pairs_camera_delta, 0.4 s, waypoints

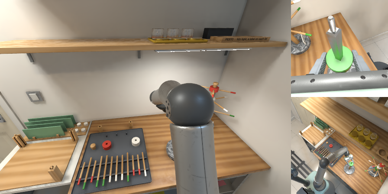R 228 141 671, 76 62 22, -17 50 -85, 58. Base. Head -9 30. Camera 723, 0 -86 -51

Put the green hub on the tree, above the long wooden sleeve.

position x=+0 y=+70 z=+41 rotation rx=+0.0 ry=-0.1 rz=+0.1 grip=-10 | base forward=+0 left=+0 turn_left=+0.0
